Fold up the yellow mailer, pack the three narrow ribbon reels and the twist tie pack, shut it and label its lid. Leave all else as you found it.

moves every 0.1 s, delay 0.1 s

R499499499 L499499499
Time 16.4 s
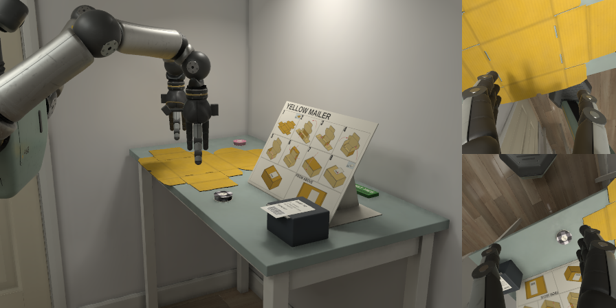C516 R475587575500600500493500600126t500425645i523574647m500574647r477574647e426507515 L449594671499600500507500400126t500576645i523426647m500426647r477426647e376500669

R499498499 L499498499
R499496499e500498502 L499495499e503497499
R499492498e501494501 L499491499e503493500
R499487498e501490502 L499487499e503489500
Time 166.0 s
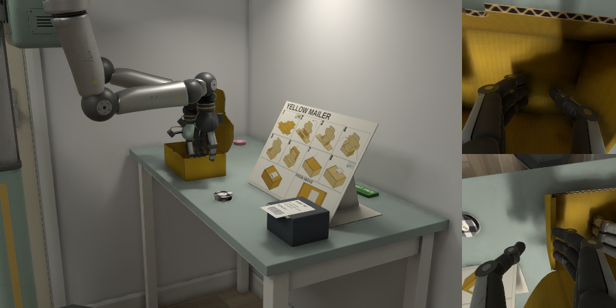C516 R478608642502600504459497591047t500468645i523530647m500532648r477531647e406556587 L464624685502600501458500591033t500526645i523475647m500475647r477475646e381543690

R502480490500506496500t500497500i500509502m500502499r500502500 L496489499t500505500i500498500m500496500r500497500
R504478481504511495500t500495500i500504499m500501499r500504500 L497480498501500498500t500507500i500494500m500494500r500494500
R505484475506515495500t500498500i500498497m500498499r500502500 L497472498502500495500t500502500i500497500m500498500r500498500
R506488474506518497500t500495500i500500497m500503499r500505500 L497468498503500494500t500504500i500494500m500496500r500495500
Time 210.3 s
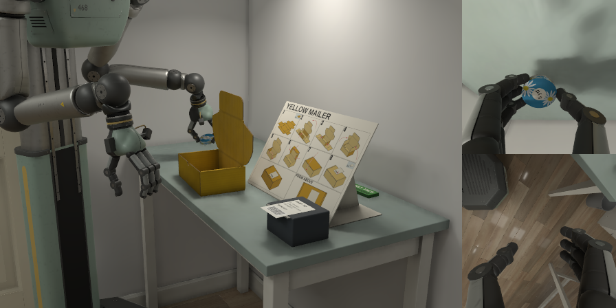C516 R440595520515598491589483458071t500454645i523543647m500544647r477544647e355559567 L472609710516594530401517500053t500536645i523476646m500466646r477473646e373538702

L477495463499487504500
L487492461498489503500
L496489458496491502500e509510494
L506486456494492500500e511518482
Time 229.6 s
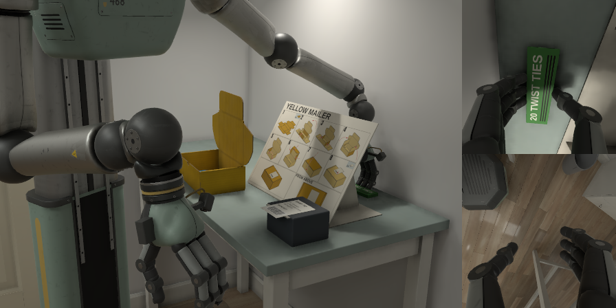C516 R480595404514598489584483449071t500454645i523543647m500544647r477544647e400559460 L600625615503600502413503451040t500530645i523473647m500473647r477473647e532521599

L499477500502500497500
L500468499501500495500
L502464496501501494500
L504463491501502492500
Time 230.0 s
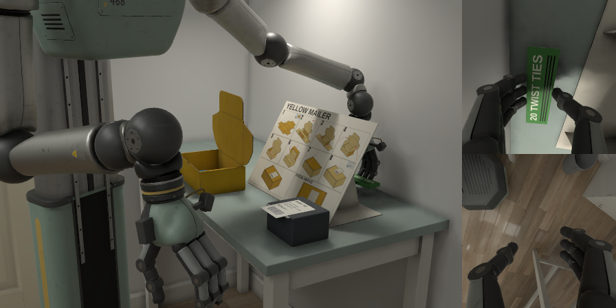C516 R480595404514598489584483449071t500454645i523543647m500544647r477544647e400559460 L600616614508600504413509451040t500530645i523473647m500473647r477473647e525520606

L508462486500502488500
L510460482499503487500
L511459479499504487500
L511458477500504487500
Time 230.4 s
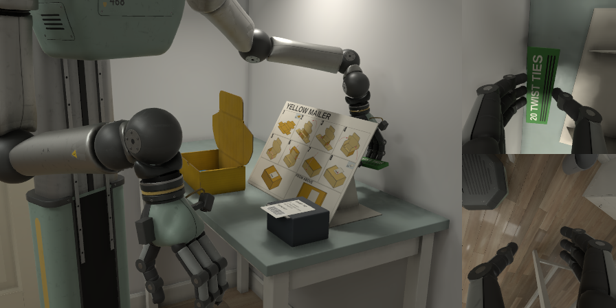C516 R480595404514598489584483449071t500454645i523543647m500544647r477544647e400559460 L605597606527596503414525455040t500530645i523473647m500473647r477473647e512518618

L510457476500504488500
L510456475500505489500
L510455474500505488500
L510457475500504488500
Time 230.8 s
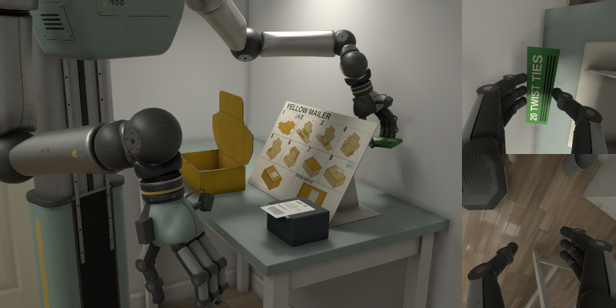C516 R480595404514598489584483449071t500454645i523543647m500544647r477544647e400559460 L609579596544590500417540461040t500530645i523473647m500473647r477473647e507517621

L510456474500505488500
L510457474500505489500
L509459472500504488500
L508463469501503487500
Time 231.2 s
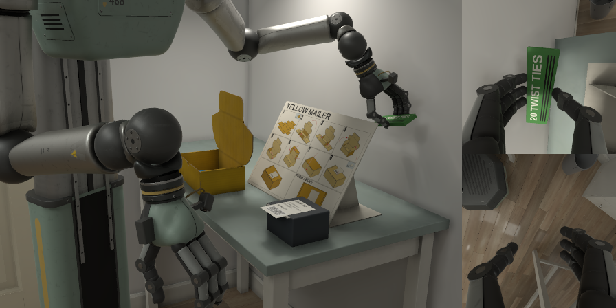C516 R480595404514598489584483449071t500454645i523543647m500544647r477544647e400559460 L614560584559581497424555466040t500530645i523473647m500473647r477473647e507518621

L505470464502503486500
L503477459503502484500
L501484456504501484500
L498489454504500485500
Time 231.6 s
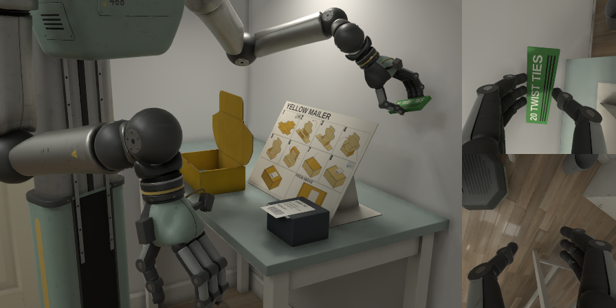C516 R480595404514598489584483449071t500454645i523543647m500544647r477544647e400559460 L616551570573568498435569470040t500530645i523473647m500473647r477473647e506521619

L495493455503500486500
L491497457504501488500
L487500458504503492500e524469510
L482504457504504496500e532470504
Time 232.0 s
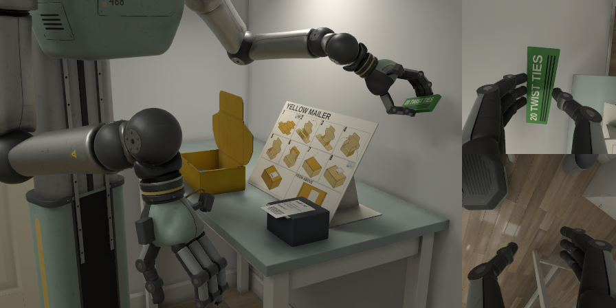C516 R480595404514598489584483449071t500454645i523543647m500544647r477544647e400559460 L613548548585553500448582475040t500530645i523473647m500473647r477473647e509516620

L477508459504505500500
L472512461505507504500
L469514461505508507500
L466516461505508509500
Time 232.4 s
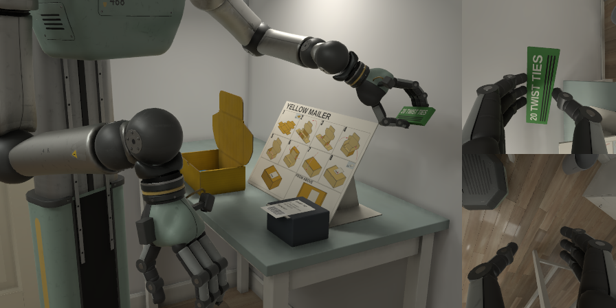C516 R480595404514598489584483449071t500454645i523543647m500544647r477544647e400559460 L601554531582557496443581487040t500530645i523473647m500473647r477473647e517517616

L467516462505508509500
L467516462505508509500
L467516461505508510500
L468516463505507510500
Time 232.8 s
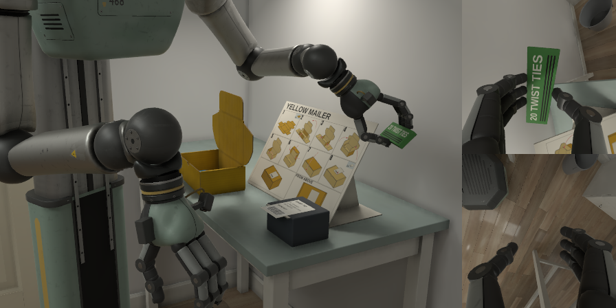C516 R480595404514598489584483449071t500454645i523543647m500544647r477544647e399559460 L589560517574567493433574499040t500530645i523473647m500473647r477473647e513530606

L467517463505507510500
L467516463506508509500
L467516463505508509500
L467517462505508510500e488522457
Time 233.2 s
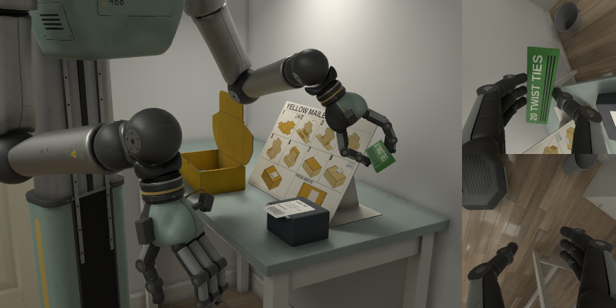C516 R480595404514598489584483449071t500454645i523543647m500544647r477544647e399559460 L573568499562578491424563514040t500530645i523473647m500473647r477473647e506546586

L467517462505508510500e488520456
L467515462505508509500e490515459
L467515463505507509500e491512460
L467516463506507510500e490510459
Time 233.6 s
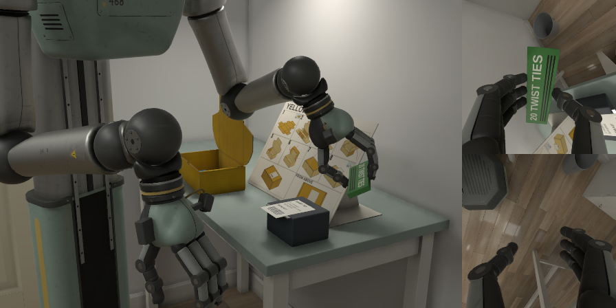C516 R480595404514598489584483449071t500454645i523543647m500544647r477544647e399559460 L561575485552585492419552527040t500530645i523473647m500473647r477473647e503552572

L467517463506508510500e489508459
L468516463505508509500e489505461
L467516463505508509500e489503461
L472513469504507508500e491502467
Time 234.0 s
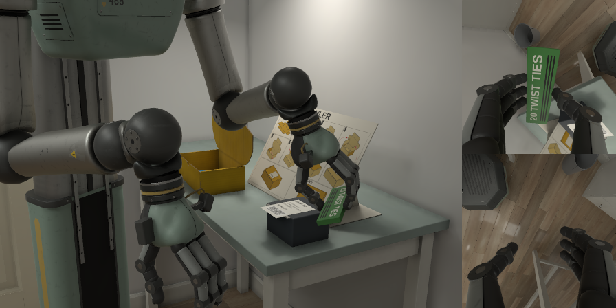C516 R480595404514598489584483449071t500454645i523543647m500544647r477544647e399559460 L547583469539592495416537540040t500530645i523473647m500473647r477473647e498556555

L484508482e495501481
L495502496
L499499502
hold
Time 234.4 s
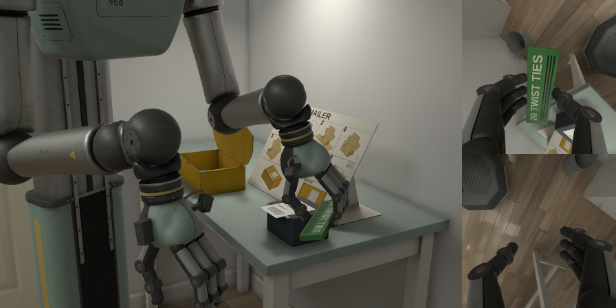C516 R480596404514598490584483449071t500454645i523543647m500544647r477544647e399559460 L541586462533594496416531545040t500530645i523473647m500473647r477473647e495556546

hold
hold
L500500501
L501501502
hold
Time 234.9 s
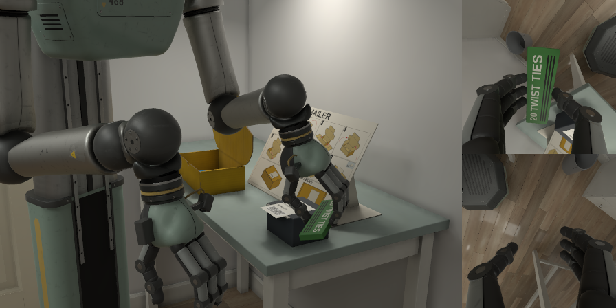C516 R480596404514598490584483449071t500454645i523543647m500544647r477544647e399559460 L541586462533594496416532545040t500530645i523473647m500473647r477473647e495556547

hold
hold
B499500502
B493502510
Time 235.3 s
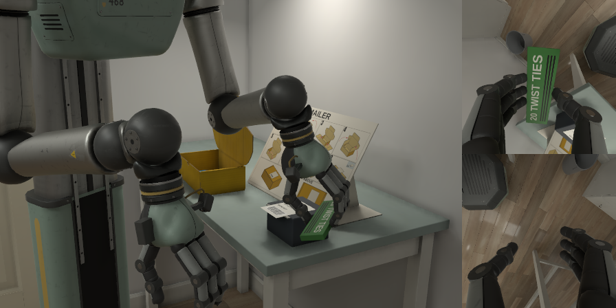C516 R480596404514598489584483449071t500454645i523543647m500544647r477544647e399559460 L541586463533594496416532545040t500530645i523473647m500473647r477473647e495556547

B483504524
L498498503500500500500 B473506539
B464508552
B457510561
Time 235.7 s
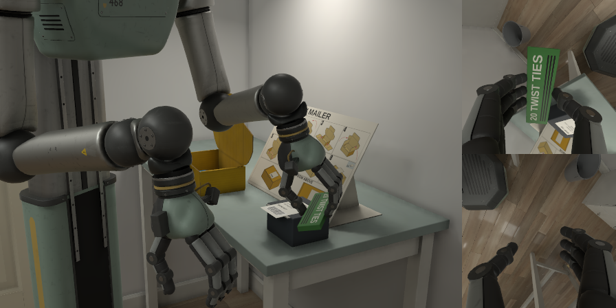C516 R485596418515598491589483458071t500454645i523543647m500544647r477544647e398559466 L539586483533594500412531536040t500530645i523473647m500473647r477473647e484556562

B451510569
B449510572
B450510572
B452509569
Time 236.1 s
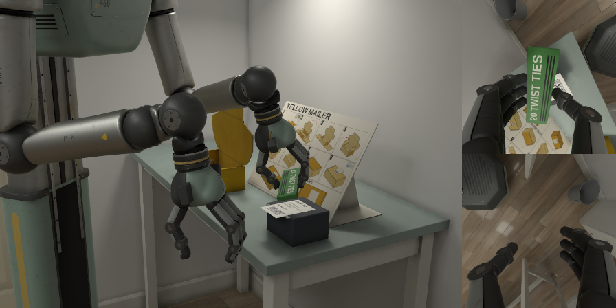C516 R488595445516598494595483475071t500454645i523543647m500544647r477544647e395559474 L530586520533594506407531519040t500530645i523473647m500473647r477473647e465556583

B458508561
B465507552
B473506539
B483504525
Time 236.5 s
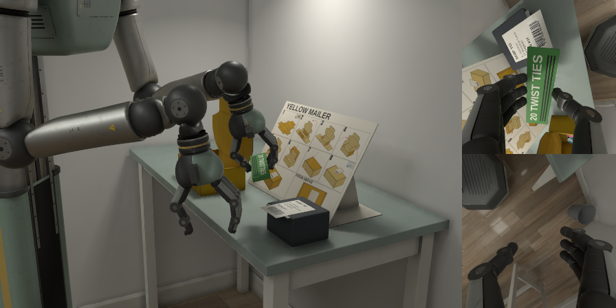C516 R487595472517598497598482494071t500454645i523543647m500544647r477544647e390559484 L514586552531594511405531501040t500530645i523473647m500473647r477473647e435556605

B493503512
B497504510
B493511520
B486518535
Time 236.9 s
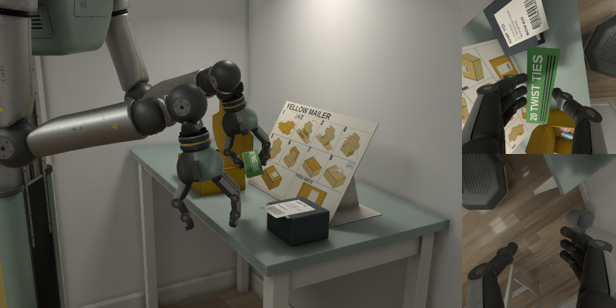C516 R489596478517599498599483498071t500454645i523543647m500544647r477544647e391559487 L513587560530594514405531497040t500530645i523473647m500473647r477473647e430556610

B480525548
B475530559
B471534568
B470535571
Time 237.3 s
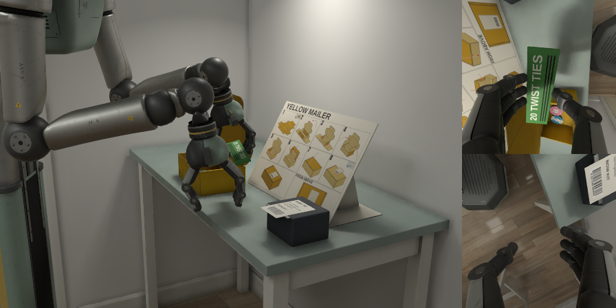C516 R490595506518598501598483512071t500454645i523543647m500544647r477544647e391559497 L501586590528594517407531483040t500530645i523473647m500473647r477473647e415556624

B470535572
B472534569
B473532565
B478527555
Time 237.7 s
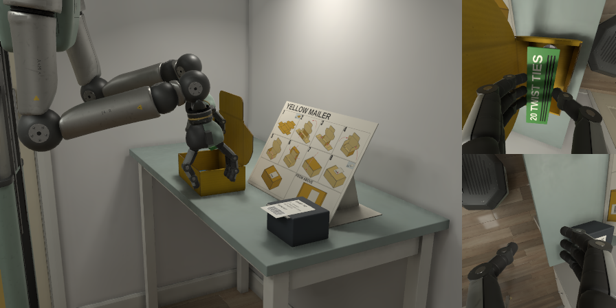C516 R484595549517598504592483535071t500454645i523543647m500544647r477544647e390559520 L475586634524594523413531462040t500530645i523473647m500473647r477473647e380556649

B483521544
B488515532
B493508516
hold
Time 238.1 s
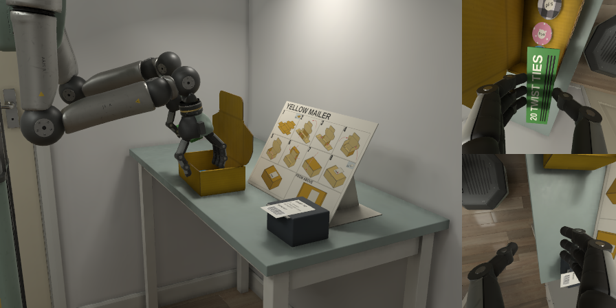C516 R478595567517598506588483544071t500454645i523543647m500544647r477544647e388559528 L461586650521594525417531453040t500530645i523473647m500473647r477473647e366556655

hold
hold
hold
hold
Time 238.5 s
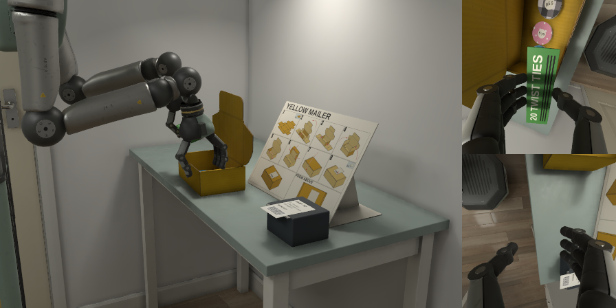C516 R479596566516598506588483544071t500454645i523543647m500544647r477544647e388559528 L462586649521594526417531453040t500530645i523473647m500473647r477473647e366556655

hold
hold
hold
hold
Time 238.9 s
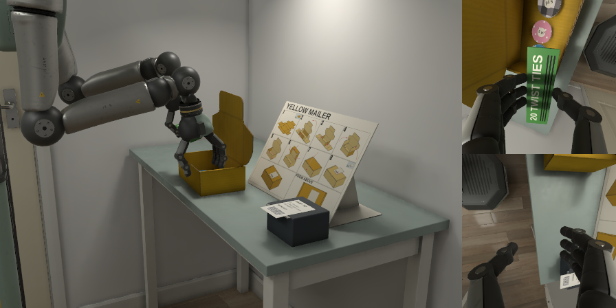C516 R478595566516598506588483544071t500454645i523543647m500544647r477544647e388559528 L461586649521594526417531453040t500530645i523473647m500473647r477473647e366556655

Le500499504
Le500498511
Le500497515
Le501497515
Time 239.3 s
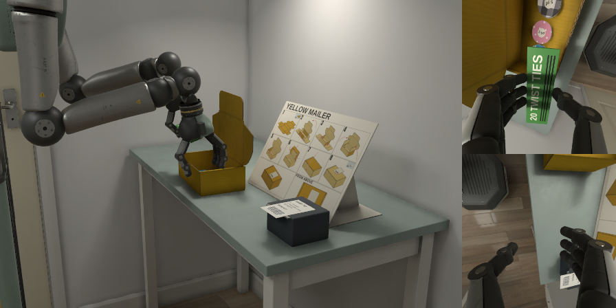C516 R479596566516598506588483544071t500454645i523543647m500544647r477544647e388559528 L461586649521594526417531453040t500530645i523473647m500473647r477473647e366555659

Le502496515
Le503496514
L499499500e505495513
Le506495513
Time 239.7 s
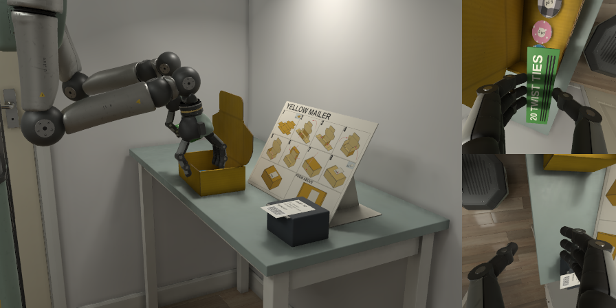C516 R479596566516598506588483544071t500454645i523543647m500544647r477544647e388559528 L461586649521594526417531453040t500530645i523473647m500473647r477473647e367554666

L499499500e507494513
Le508494512
L507503495497501502500
L520511486493504506500
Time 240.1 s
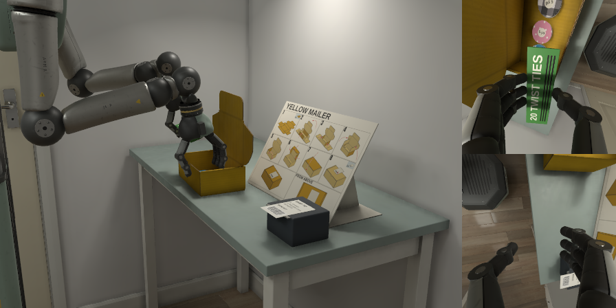C516 R478595566516598506588483544071t500454645i523543647m500544647r477544647e388559528 L463587649520595524417529453040t500530645i523473647m500473647r477473647e370552668

L528516479490506510500
L529516477489507510500
L529516478489507510500
L529517479489507510500
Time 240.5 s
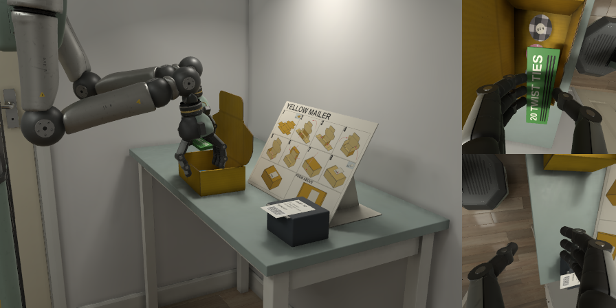C516 R479596566516598506588483544071t500454645i523543647m500544647r477544647e388559528 L474594641508599510410511458040t500530645i523473647m500473647r477473647e379553652

L520511484491505507500
L507504492
L500500499
hold
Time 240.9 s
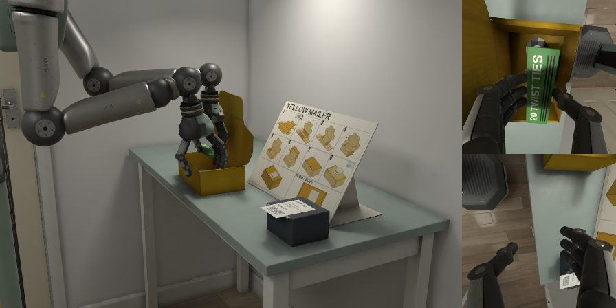C516 R479596566516598506588483544071t500454645i523543647m500544647r477544647e388559528 L481598635499600500407499463040t500530645i523473647m500473647r477473647e391548640

hold
hold
L500512509503500501500
L500524516506500502500
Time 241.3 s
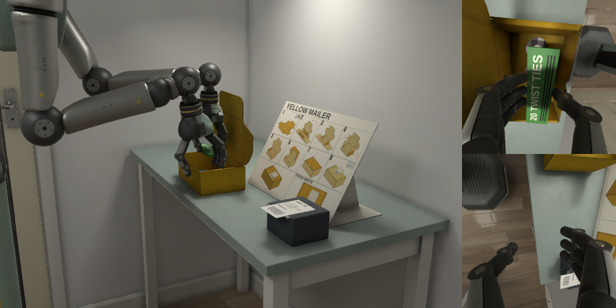C516 R479596566516598506588483544071t500454645i523543647m500544647r477544647e388559528 L481600636499600502407500463040t500530645i523473647m500473647r477473647e391548641

L499529516505500502500
L499529511
L498530506499500499500
L497527501497500498500
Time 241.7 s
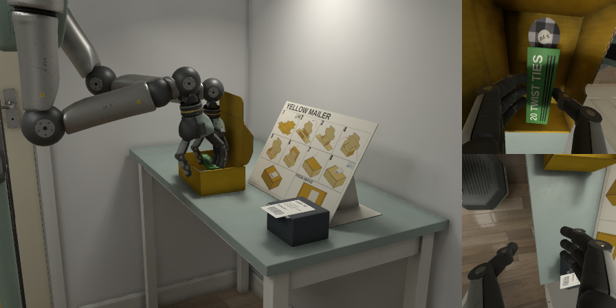C516 R479596566516598506588483544071t500454645i523543647m500544647r477544647e388559528 L482611641497600506407500463040t500530645i523473647m500473647r477473647e393547642

L497521499
L499513499t500492499i500505499m500505499r500505499
L500506501t500497500i500502500m500502500r500502500
Lt500501500i500499500m500499500r500499500
